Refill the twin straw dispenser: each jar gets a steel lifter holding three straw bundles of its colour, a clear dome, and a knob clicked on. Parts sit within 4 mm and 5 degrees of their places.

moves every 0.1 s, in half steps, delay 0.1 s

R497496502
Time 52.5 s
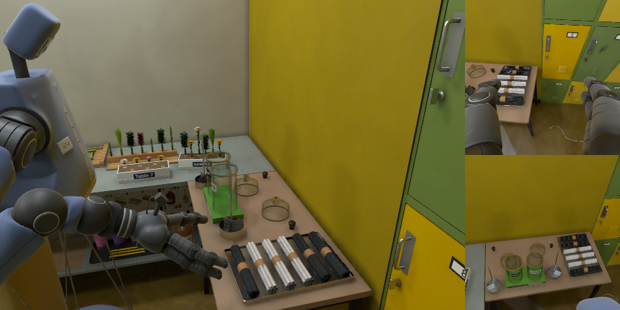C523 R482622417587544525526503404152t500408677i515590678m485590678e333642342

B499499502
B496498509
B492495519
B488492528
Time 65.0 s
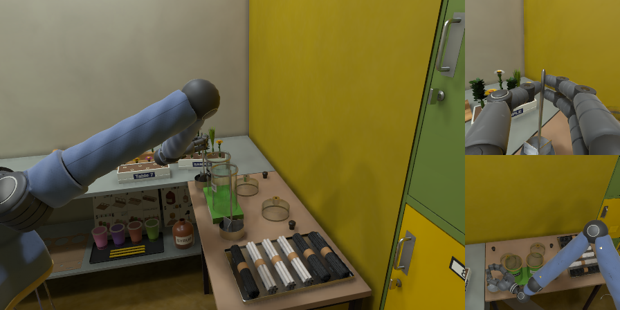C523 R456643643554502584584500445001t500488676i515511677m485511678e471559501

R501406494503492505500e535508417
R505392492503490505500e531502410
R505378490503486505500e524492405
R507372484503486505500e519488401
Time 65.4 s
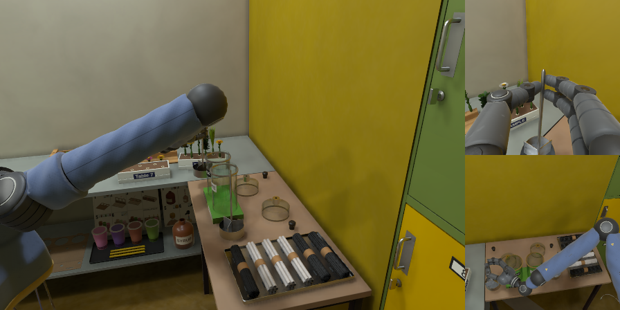C523 R457625642550502587587504450001t500488676i515511677m485511678e477559485

R512370478504486507500e517490398
R516376473504486507500e515498399
R525380464504486507500e516508393
R533388454503486508500e518520388
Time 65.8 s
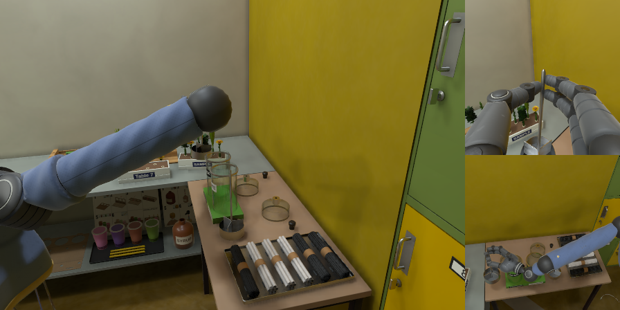C523 R460599638541502591591509459001t500488675i515511677m485511678e480556465

R541402441503486508500
R548418430503488505500
R555444421503490505500
R556470420
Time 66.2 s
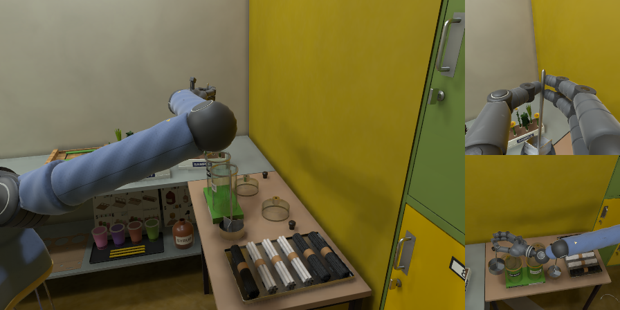C523 R469579626532502595594515468001t500488675i515511677m485511678e484562441

R552498425501496502500t500512494i500490495e519602408
R542512439t500512494
R531522455t500496505i500501503m500501503
R519520470t500496504
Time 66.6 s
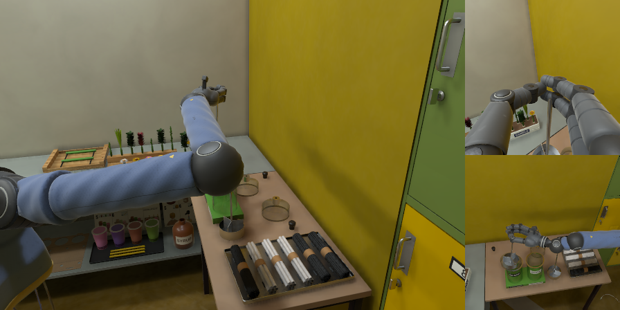C523 R480577611529501596594517471000t500496672i515506675m485505675e487580422

R507514484t500495503i500504502m500503502
Rt500507497i500494497m500493497
Rt500505498i500496498m500495498
Rt500512495i500490497m500490496
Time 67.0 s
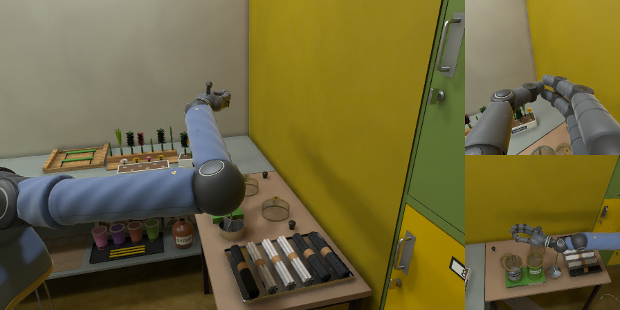C523 R483581607529501596594516471000t500493676i515508677m485507678e487587417

Rt500505498i500496499m500495498
Rt500500501i500499500m500499500
Ri500501500
Ri500499500
Rt500500499i500499500m500499500
Rt500499500i500499500
hold
Rt500501500
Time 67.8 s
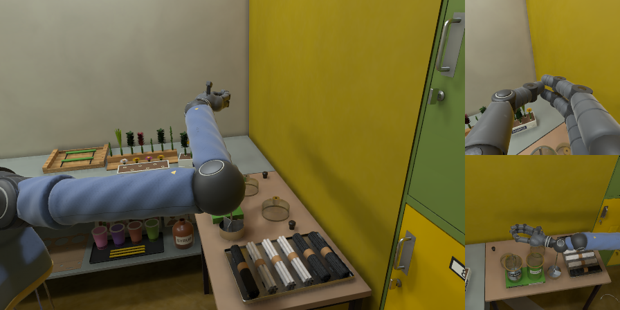C523 R483581607529501596594516471000t500493676i515507678m485506678e487587417

hold
hold
hold
Rt500500499
Rt500500499
hold
Rt500502500i500499500m500499499
Ri500498499
Rm500499499
Rt500501500i500499500
Rm500499500
hold
Rt500500499
Rt500499500m500499500
Rt500499500
Rt500501500m500499499
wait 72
Re503518498
hold
Re504526500
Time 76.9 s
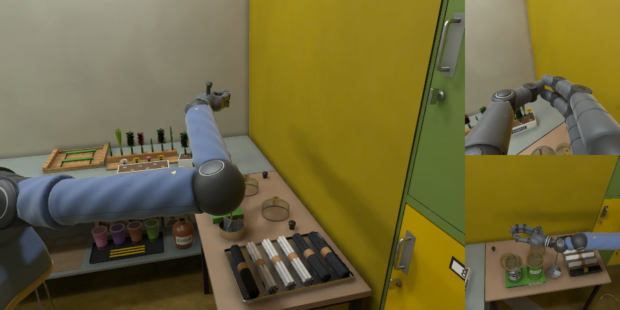C523 R483581607529501596594516471000t500493676i515506678m485506678e487587417

hold
Re504528500
hold
Re503524498
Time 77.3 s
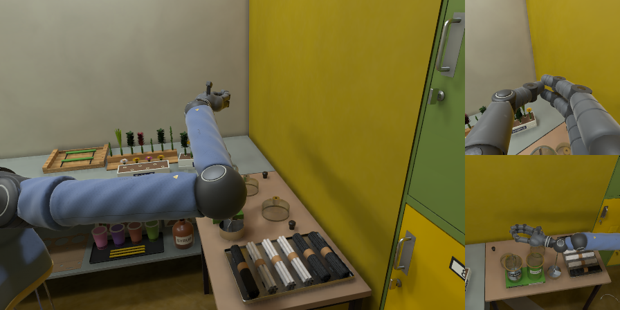C523 R483581607529501596594516471000t500493676i515506678m485506678e488591418

Rm500499500
Re503522498
hold
Re503524498
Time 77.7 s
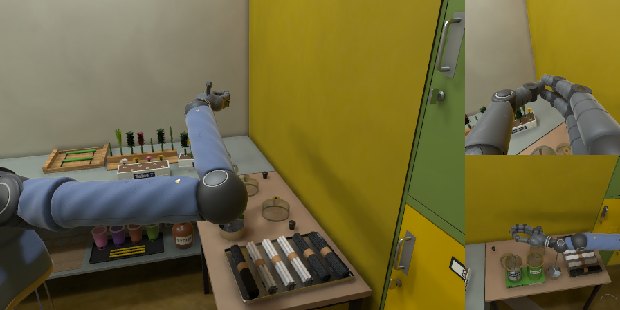C523 R483581607529501596594516471000t500493676i515506678m485506678e489594418

hold
R496500498
R491510496t500496500i500504500m500504500
R482528494499504498500t500489500i500511500m500511500
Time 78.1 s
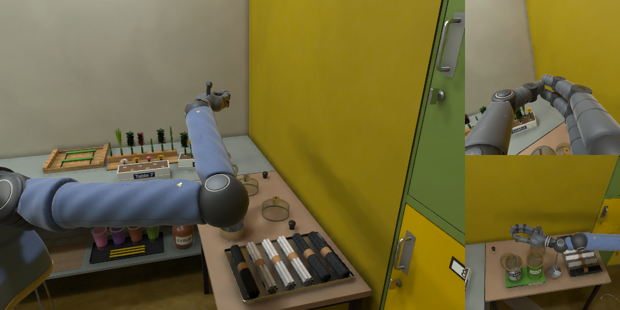C523 R483581607529501596594517471000t500493676i515506678m485506678e489596419

R476548491498510497500t500485500i500512499m500512499
R467564492500518496500t500487500i500513500m500513500
R464584494499526494500
R459598495495534492500
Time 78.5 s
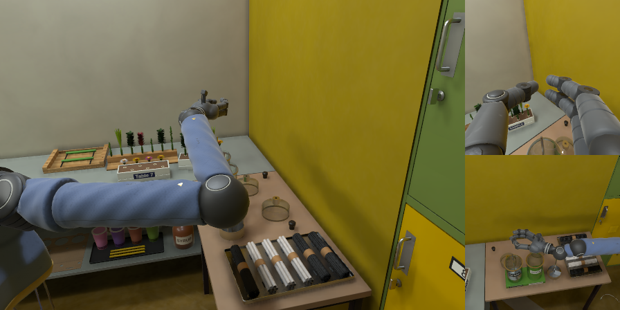C523 R479591605535501594592515465016t500479676i515517678m485517677e490596420

R460606496494540490500
R464602499494542490500e507456621
R477570500495532492500e502474595
R487534501497518495500e501490558
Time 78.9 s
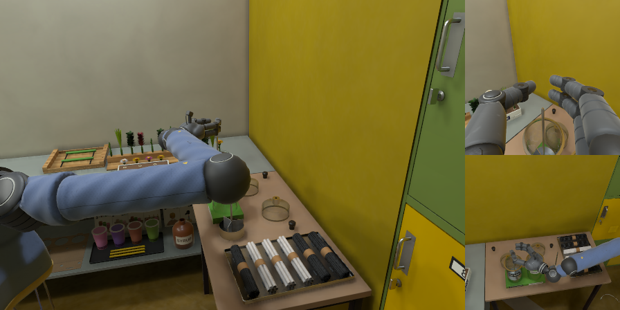C523 R473613605558502581581507442024t500476676i515522678m485522678e491589437

R494514499499510498500e500500531
R494510499497508499500e501516528
R494514501497508499500e504528528
R494512501499508498500e506532525
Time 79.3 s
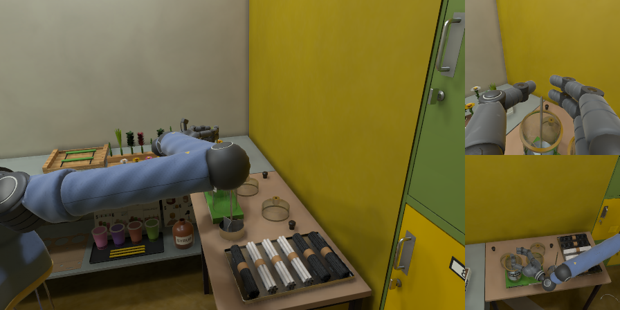C523 R471619605566502575575504434024t500476676i515522678m485522678e491588447

R490512504499506498500e502530518
R489510505499506498500e501518509
R491510501499506498500e500508507
R498516497499510498500e499494517
